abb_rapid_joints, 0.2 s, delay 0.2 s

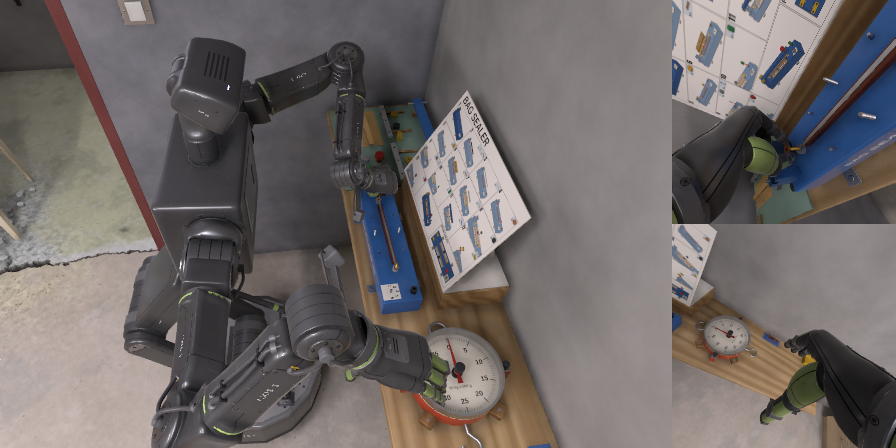R joints -9 99 62 93 97 -105 12, 343 -478 429, 0 0 -100, 100 0 0, 96, tips 15 -12 123, 21 106 124, 4 106 125, -13 107 122, -28 104 102. L joints 103 26 -116 125 54 -101 96, 423 159 92, -1 47 -88, -100 -8 -4, 2, tips 15 -36 125, 16 -61 126, 7 -44 67, -10 -41 60, -21 -40 54. Torso joints 425. Base. Camera 233 -730 1095, 5 62 -79, 100 -5 3
T_ROB_R: MoveAbsJ [-9.3,99.3,62.4,93.2,97.5,-105.1,11.6], vmax, fine, tool0;
T_ROB_R: g_MoveTo 96.0;
T_ROB_R: Set_thumb [15.0,-12.0,123.1];
T_ROB_R: Set_index [21.1,105.6,124.2];
T_ROB_R: Set_middle [4.0,106.3,125.3];
T_ROB_R: Set_ring [-12.5,106.7,121.6];
T_ROB_R: Set_little [-28.1,104.4,102.2];
T_ROB_L: MoveAbsJ [102.5,26.4,-115.6,124.7,54.4,-100.8,95.6], vmax, fine, tool0;
T_ROB_L: g_MoveTo 1.7;
T_ROB_L: Set_thumb [14.7,-35.9,124.8];
T_ROB_L: Set_index [15.7,-61.4,125.7];
T_ROB_L: Set_middle [6.8,-43.7,66.6];
T_ROB_L: Set_ring [-9.6,-41.3,59.6];
T_ROB_L: Set_little [-21.4,-40.2,54.1];
Set_torso [424.7];
Set_base [0.0,0.0,0.0];

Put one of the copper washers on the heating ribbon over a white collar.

T_ROB_L: MoveAbsJ [101.0,25.9,-116.5,124.0,52.8,-100.5,96.3], vmax, fine, tool0;
T_ROB_L: g_MoveTo 0.0;
T_ROB_L: Set_thumb [15.8,-44.1,122.1];
T_ROB_L: Set_index [16.8,-53.7,123.6];
T_ROB_L: Set_middle [6.7,-43.7,66.4];
T_ROB_L: Set_ring [-9.7,-41.5,59.4];
T_ROB_L: Set_little [-21.1,-40.2,54.0];
Set_base [-0.2,0.0,0.0];
